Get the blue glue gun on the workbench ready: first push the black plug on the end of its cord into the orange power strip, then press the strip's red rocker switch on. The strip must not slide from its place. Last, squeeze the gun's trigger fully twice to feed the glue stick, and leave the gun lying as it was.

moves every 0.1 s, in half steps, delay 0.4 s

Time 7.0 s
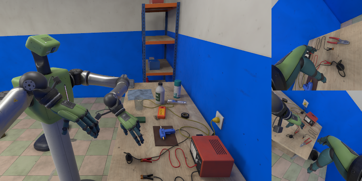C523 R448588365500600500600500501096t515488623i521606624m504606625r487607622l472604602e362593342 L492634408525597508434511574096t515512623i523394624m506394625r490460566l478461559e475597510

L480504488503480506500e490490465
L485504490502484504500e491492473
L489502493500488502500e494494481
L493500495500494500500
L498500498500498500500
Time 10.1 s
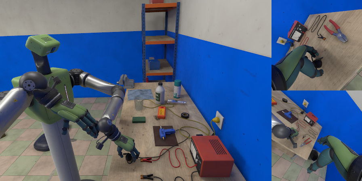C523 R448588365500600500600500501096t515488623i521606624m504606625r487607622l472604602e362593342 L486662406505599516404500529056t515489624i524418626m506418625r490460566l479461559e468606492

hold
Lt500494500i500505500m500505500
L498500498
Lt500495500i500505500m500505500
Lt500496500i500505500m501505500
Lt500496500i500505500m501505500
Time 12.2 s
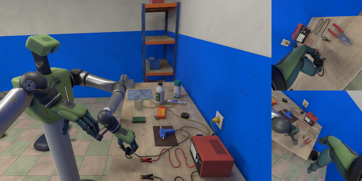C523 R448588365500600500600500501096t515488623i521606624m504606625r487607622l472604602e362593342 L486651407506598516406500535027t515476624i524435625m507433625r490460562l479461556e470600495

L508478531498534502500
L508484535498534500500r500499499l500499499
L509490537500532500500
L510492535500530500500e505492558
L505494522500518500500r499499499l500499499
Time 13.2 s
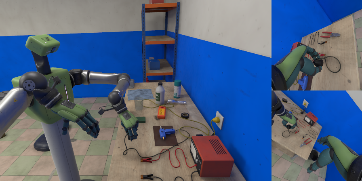C523 R448588365500600500600500501096t515488623i521606624m504606625r487607622l472604602e362593342 L490638420515598510442500581027t514476624i524435625m507433625r490458557l478459551e476593521

L512500535500506500500
L523500572500508500500
L530500597500512502500
L533500603500514502500e484494611
L535500604500514500500e478490612
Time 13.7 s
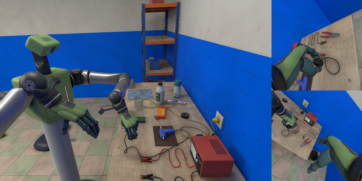C523 R448588365500600500600500501096t515488623i521606624m504606625r487607622l472604602e362593342 L490639421515598510443500582027t514476624i524435625m507433625r490458556l478458551e476593522

L535498604500514500500
L538500606500514500500
L541502604500514500500
L545502597500514500500
L550502594500514500500
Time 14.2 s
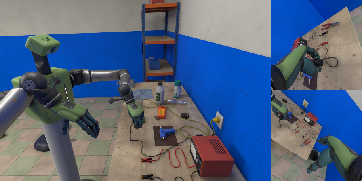C523 R448588365500600500600500501096t515488623i521606624m504606625r487607622l472604602e362593342 L499639447516598508453500588027t514476624i524435625m507433625r490458556l478458551e473593548

L556502596500514500500
L558504595500514500500e469492544
L562504591500514500500e478492533
L568504588500514500500
L571506584500514500500
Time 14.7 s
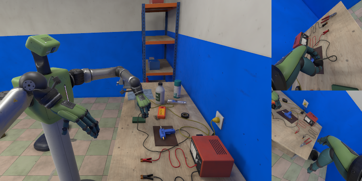C523 R448588365500600500600500501096t515488623i521606624m504606625r487607622l472604602e362593342 L512639475516598506465500594027t514476624i524435625m507433625r490458556l478458551e463592571

L570506578502514500500
L570506572502514498500
L564506560500512498500
L555506551500510500500
L543504541502508500500
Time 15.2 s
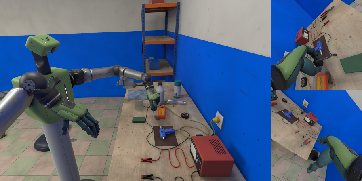C523 R448588365500600500600500501096t515488623i521606624m504606625r487607622l472604602e362593342 L530640499516599504477500597027t514476624i524435625m507433625r490458556l478458551e458592579

L525502523502504498500
hold
hold
hold
hold
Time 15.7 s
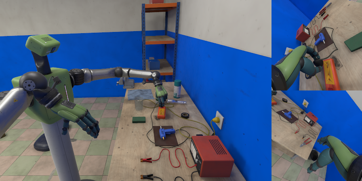C523 R448588365500600500600500501096t515488623i521606624m504606625r487607622l472604602e362593342 L545642513517599502487500599027t514476624i524435625m507433625r490458556l478458551e461594574

hold
L500502500
L500516500e500498500
L500530500
L500536500498502500500
L500536500498502502500
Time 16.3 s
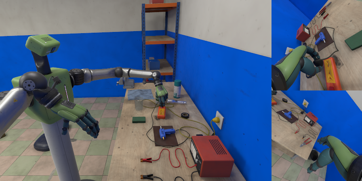C523 R448588365500600500600500501096t515488623i521606624m504606625r487607622l472604602e362593342 L545642513517598503487500599027t514476624i524435625m507433625r490458556l478458551e461595573

L502530500
L500522500
L500512500
L500504500
hold
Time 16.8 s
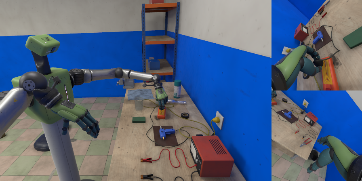C523 R448588365500600500600500501096t515488623i521606624m504606625r487607622l472604602e362593342 L545649514517599502488500599027t514476624i524435625m507433625r490458556l478458551e462596573

hold
L500506500
L500510500
L500512500
L500512500
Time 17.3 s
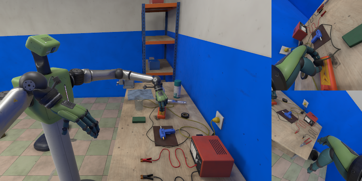C523 R448588365500600500600500501096t515488623i521606624m504606625r487607622l472604602e362593342 L545652513517599502488500599027t514476624i524435625m507433625r490458556l478458551e462598572

L500512500
L500514500
hold
Lt506460483r500499499
hold
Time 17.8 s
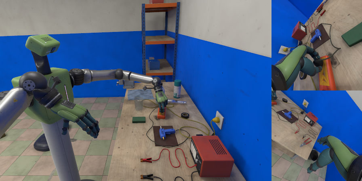C523 R448588365500600500600500501096t515488623i521606624m504606625r487607622l472604602e362593342 L545655513517599502488500599027t514476624i524435625m507433625r490458556l478458551e462599572

hold
L498510502
L496506502
L498506500500496502500
L500506498500490500500
L500506498500492500500
L502506500500500500500
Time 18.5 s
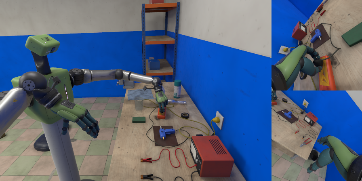C523 R448588365500600500600500501096t515488623i521606624m504606625r487607622l472604602e362593342 L545655513517599502488500599027t514476624i524435625m507433625r490457556l478458551e462599572

L502506502500512502500
L500502502500520500500
L499502504500514500500
hold
L500502502500496500500
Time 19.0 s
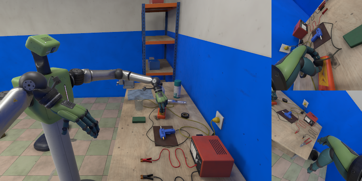C523 R448588365500600500600500501096t515488623i521606624m504606625r487607622l472604602e362593342 L545655513517599502484500599027t514476624i524435625m507433625r490457556l478458551e461599573

L500502500500490500500
R500500500
L498502498
hold
L500502500
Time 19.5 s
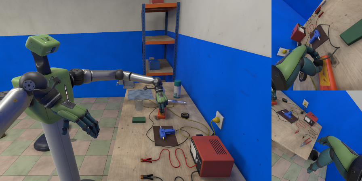C523 R448588365500600500600500501096t515488623i521606624m504606625r487607622l472604602e362593342 L545655513517599501492501600027t515476624i524435625m507433625r490457556l478458551e462599571

hold
L500510500500498502500
L500518500
L500522500
L500528500
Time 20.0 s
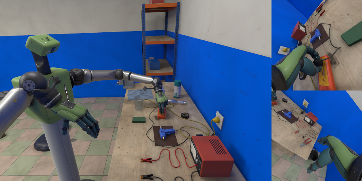C523 R448588365500600500600500501096t515488623i521606624m504606625r487607622l472604602e362593342 L545655513517599501489500599027t514476624i524435625m507433625r490457556l478458551e462599572

L500528500e502502498
L498534500
L500540502502500502500
L500544502
L498536500506500501500
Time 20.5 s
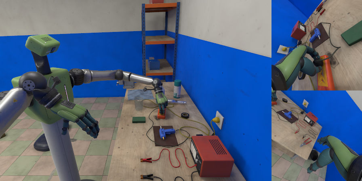C523 R448588365500600500600500501096t515488623i521606624m504606625r487607622l472604602e362593342 L546657513517599501488501599027t514476624i524435625m507433625r490457556l478458551e462600571

L500536500508500503500
L501536504498502502500
L499536506488502502500
L499536506494502501500
L500536502504500503500
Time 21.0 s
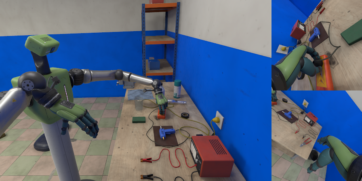C523 R447588365500600500600500501096t515488623i521606624m504606625r487607622l472604602e362593342 L546659513517598503487500599027t513476624i524436625m507433624r490457556l478458551e462600571

L500536500506500503500
hold
hold
L500528502t503479494i498510497m499510497
L500520502t500499500i500501500m500501500
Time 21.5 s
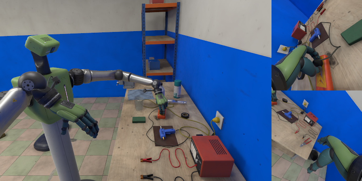C523 R447588365500600500600500501096t515488623i521606624m504606625r487607622l472604602e362593342 L546659513518598500487502599027t513476624i524436625m507433624r490457556l478458551e462600572

L500514500t500501500i500499500m500499500
L500506500t500501500i500498500m500498500
Lt500501500i500497500m500498500
L500500500t500501500i500497500m500497500
L500480500t501506500i500489501m500492500r500501504l500501503
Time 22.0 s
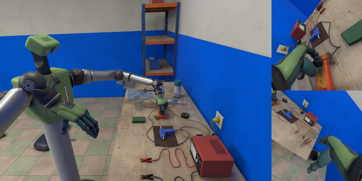C523 R447588365500600500600500501096t515488623i521606624m504606625r487607622l472604602e362593342 L546659513517599501487501599030t513479624i524435625m506433625r490457556l478458551e462600571

L502458500t502507500i500484501m500490500r500501503
L500444500500492498500i499490500m500493500r500502506l501502506
L498444502498482496500t501502500i499497500r500501504l500501503
L502456514495474495500l500500503
L506472530495468493500t500499500r500500502l500500502
L507488539495464493500r500500502e471482538
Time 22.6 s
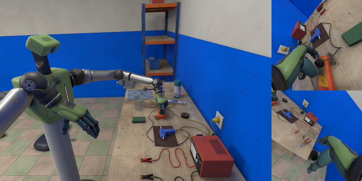C523 R448588365500600500600500501096t515488623i521606624m504606625r487607622l472604602e362593342 L546655513517599502487500599046t514484624i524424625m506423625r490458558l478459553e462599572

L508498545497464492500r500500502l501500501
L510502545497464492500r500500502l501500501
L510504545495464493500
L510504545495466493500l500501501
L508504545495466493500
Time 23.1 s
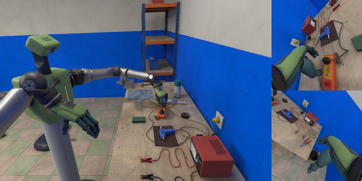C523 R448588365500600500600500501096t515488623i521606624m504606625r487607622l472604602e362593342 L547645519521598503463505593050t515486624i523421625m506421625r490459564l478460558e456594581

L508504543495466491500
L509502541497468492500r500500501
L505500526498480496500
L503500508l501500500
hold
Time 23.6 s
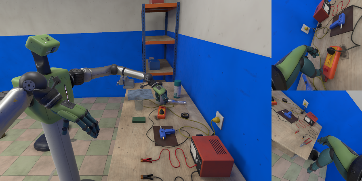C523 R448588365500600500600500501096t515488623i521606624m504606625r487607622l472604602e362593342 L550646531527596507435513575050t515486624i523421625m506421625r490459565l478461559e449592588

hold
Lm500500501
Lt516492501i501489500m500496502r500501501
Lt541473494i502468495m500477502r500500517l500501504
Lt551451478i502454485m499454496r496473548l496493529
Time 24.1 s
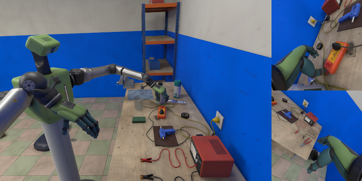C523 R448588365500600500600500501096t515488623i521606624m504606625r487607622l472604602e362593342 L551646537529595509425517564050t515486624i523421625m506421625r490459566l479461560e447591591

Lt535437462i502453474m498441481r493421545l487459544
Lt499435455i501470479r493403512l479423522
Lt484458470r497428482l483430497
Lt488485491i500495495m500491492r500479489l496460482
Lt499503504i497508508m499502501r500498498l501489491
Lt498515510i491538525m499538518r501521511l502504503
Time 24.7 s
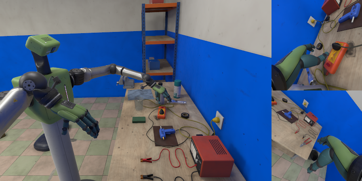C523 R448588365500600500600500501096t515488623i521606624m504606625r487607622l472604602e362593342 L551646537529595509425517564051t571438604i526372611m506372621r486429618l474452593e447591591

Lt488528512i491570528m500587506r504569509l506541516
Lt475539506i496578514m502591468r507591475l515573496
Lt468540495i499553501m502557450r506566450l516567466
Lt478527492i500522497r503524456l504536461
Lt488514495l504508477
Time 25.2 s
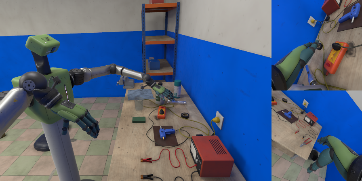C523 R448588365500600500600500501096t515488623i521606624m504606625r487607622l472604602e362593342 L551646537529595509425517564021t559404581i522372611m504364616r483369609l460382590e447591591

Lt495504498i500503499m500501496r500500494l503500494
L500504500t499502499i500503499r500500498l502499495
L498516500t498503499
L496530499t498502499i500503499
L496538499
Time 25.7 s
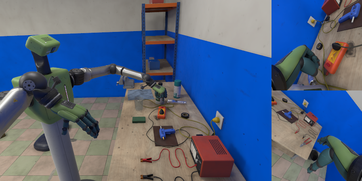C523 R448588365500600500600500501096t515488623i521606624m504606625r487607622l472604602e362593342 L551646537529595509425517564000t524453582i517447626m506456576r490460568l476462564e447591591

L498536498
L498532500i500501500
L500528502
L500522502
L500518500
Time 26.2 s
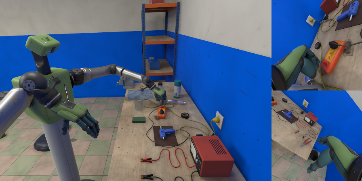C523 R448588365500600500600500501096t515488623i521606624m504606625r487607622l472604602e362593342 L550651537529595509425517564000t521456580i517451625m506456574r490460566l478461560e447593590

L500514500
L500516500
L501516504
L499516510
L500516514502498502500i500498501
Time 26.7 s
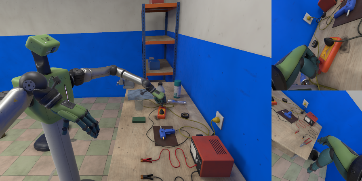C523 R448588365500600500600500501096t515488623i521606624m504606625r487607622l472604602e362593342 L550658537529595509425517564000t521456580i517452624m506456574r490460566l478461560e448594590

L502516516
L502516516i500498501
L502514514i499497501
L499508510
L499496508
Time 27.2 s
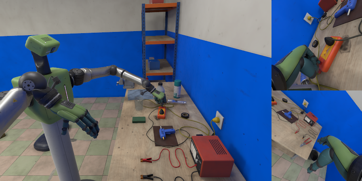C523 R448588365500600500600500501096t515488623i521606624m504606625r487607622l472604602e362593342 L551658538530595509425518564000t521456580i517453624m506456574r490460566l478461560e447594590

L501476504
L500460500
L498470498i500501500
hold
hold
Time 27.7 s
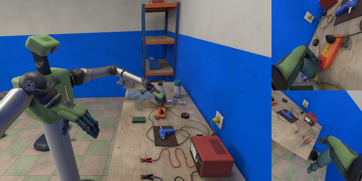C523 R448588365500600500600500501096t515488623i521606624m504606625r487607622l472604602e362593342 L551658540529595510425517563000t521456580i517451625m506456574r490460566l478461560e447594590

hold
L498478486500508500500
L496456470502516502500
L495452446502522504500e516490486
L494458422503528506500e529492474
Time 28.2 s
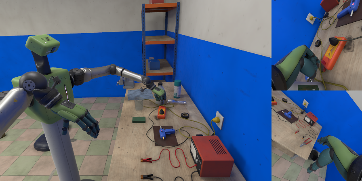C523 R448588365500600500600500501096t515488623i521606624m504606625r487607622l472604602e362593342 L551653540529595510424516563000t521456580i517452625m506456574r490460566l478461560e446593591

L497476410505530505500
L498492402505528505500
L497500398503528506500
L497500400503530506500
L499500399505530505500
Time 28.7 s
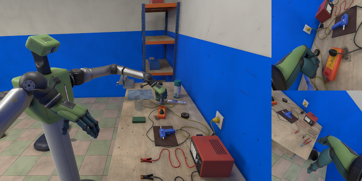C523 R448588365500600500600500501096t515488623i521606624m504606625r487607622l472604602e362593342 L550643526528596507437513577000t521456580i517452625m506456574r490460566l478461560e449591588

L499500399505530505500e546504432
L499500399503530506500e543502428
L499500397503530506500e540504420
L500502401504528503500
L500504405504528503500
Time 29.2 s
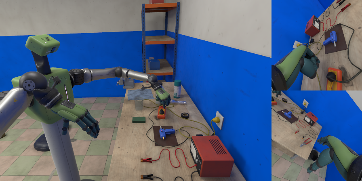C523 R448588365500600500600500501096t515488623i521606624m504606625r487607622l472604602e362593342 L549642499524597503460507592000t521456580i517452625m506456574r490460566l478461560e462594573

L499518415502524504500
L499532432502522504500
L499540448502520504500
L500538466500514502500
L500526484500508502500
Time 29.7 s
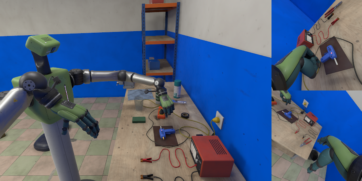C523 R448588365500600500600500501096t515488623i521606624m504606625r487607622l472604602e362593342 L548643471520598501487502599000t521456580i517452625m506456574r490460566l478461560e472595551

hold
L500500500
hold
hold
Lt500500508i499492502
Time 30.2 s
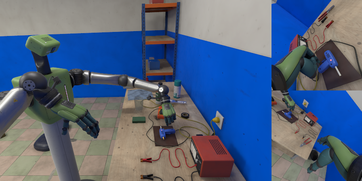C523 R448588365500600500600500501096t515488623i521606624m504606625r487607622l472604602e362593342 L548652461517599500500500600000t521456580i517452625m506456574r490460566l478461560e475600535

Lt498508529i498473504
Lt496532542i498455502
Lt495550532i499454497l501500500
Lt496545513i500470495
Lt498527499
hold
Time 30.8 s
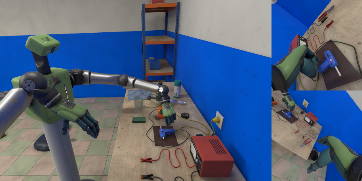C523 R448588365500600500600500501096t515488623i521606624m504606625r487607622l472604602e362593342 L548652461517599500500500600000t521456592i516441627m506456574r490460566l478461560e475600535

Lt500504499
hold
hold
L500504500t500496501
L502522500t500489502i500506502
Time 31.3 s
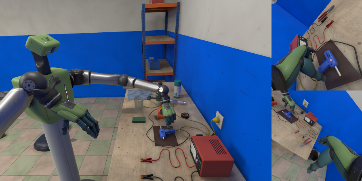C523 R448588365500600500600500501096t515488623i521606624m504606625r487607622l472604602e362593342 L548652461517599500500500600070t515511623i515395624m506456574r490460566l479461560e475600535

L502542500t500489501i500511502
L502550498t500487500i500512501e498516488
L502546498t500490500i500511500
L502538498t500489500i500509500
L502530500t500493500i500510500
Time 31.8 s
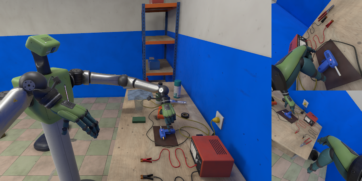C523 R448588365500600500600500501096t515488623i521606624m504606625r487607622l472604602e362593342 L548653461517599500500500600066t515507624i515396624m506456574r490460566l479461560e475601534

L502516500t500495500i500503500
Li500503500
L500500500t500495500i500505500
Lt501478497i502523497m501500498r500500498l500499498
Lt500498500i500502500m501500500r500501500l500499500
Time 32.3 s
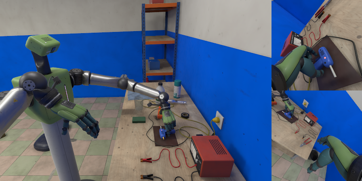C523 R448588365500600500600500501096t515488623i521606624m504606625r487607622l472604602e362593342 L548665461517599500500500600039t515490625i515415626m506456574r490460566l479461560e474606531

Lt499503500i499499500m500500501r500500501l500500501
Lt501482496i502521495m500500499r500500499l501500500
Lt504460486i506541484m500500497r500500497l501500497
Lt506450475i508548473
Lt506453476i508543475m500500497r500500497
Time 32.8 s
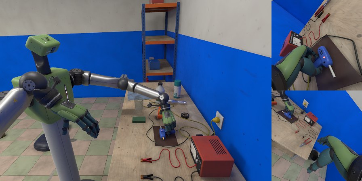C523 R448588365500600500600500501096t515488623i521606624m504606625r487607622l472604602e362593342 L548666461517599500500500600023t516479624i516427625m507457573r490460565l478461559e474606531

Lt506451474i509546473m500500497r500500497l501500498
Lt506454475i509547472m500500497l501500498
Lt506456476i509549471m500500497r500500497l500500498
hold
Lt506459478i510552471m500500497r500499497l500500498
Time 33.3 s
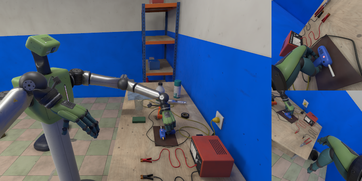C523 R448588365500600500600500501096t515488623i521606624m504606625r487607622l472604602e362593342 L548666461517599500500500600014t516474623i516432624m507456570r490460563l479461557e474606531

Lt504467485i507542481
Lt501488497i502516497m500500501r500500501l501500500
Lt500501500i500499500l500500501
Li500497500
Lt500498499i500499500
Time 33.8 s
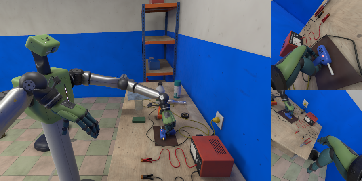C523 R448588365500600500600500501096t515488623i521606624m504606625r487607622l472604602e362593342 L548666461517599500500500600013t515470623i515429624m507456565r490460558l479460553e474606531

Lt500498499i500501500
Lt500503500i500498500m500500501r500500501l500500501
Lt500514500i500491500m500500504r500500503l500500503
Lt501516501i501489500m500500505r500499503l501500504
Lt500509501i500494500m500500505r500499503l501500504
Lt500501500i500501500r500500502l500500502
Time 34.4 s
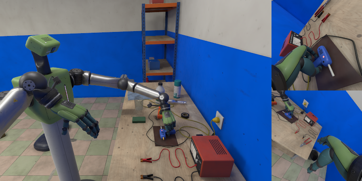C523 R448588365500600500600500501096t515488623i521606624m504606625r487607622l472604602e362593342 L548666461517599500500500600021t515476623i515423625m507456567r490460560l478460554e474606531

Lt500498500i500504500m500500502r500500502l500500501
Li500504500r500500502l500500501
hold
hold
Lt500495500i500506500
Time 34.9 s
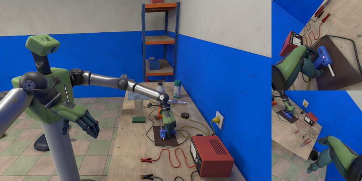C523 R448588365500600500600500501096t515488623i521606624m504606625r487607622l472604602e362593342 L548665461517599500500500600039t515490624i515414625m507457573r490460564l479461559e474606531

Lt500490500i500511500
Lt500489500i500512500
Lt500490500i500499500
Lt500502500i500501500
Lt502483496i503522495m500500499r500500499l500500499
Lt504465487i506542484m500500497r500500497l500500497
